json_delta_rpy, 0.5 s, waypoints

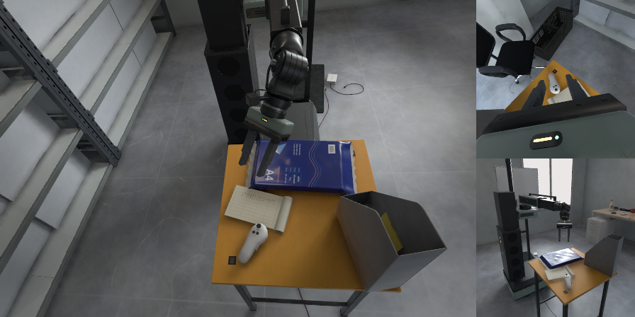R -18 -854 303, -40 -51 -76, -80 61 0, 50. Camera 70 -1276 900, -17 59 -79, 99 8 -15

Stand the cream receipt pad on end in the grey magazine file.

{"arm": {"position": {"x": -0.2, "y": 0.3, "z": -124.6}, "rotation": {"roll": -0.2, "pitch": 0.2, "yaw": 0.3}}}
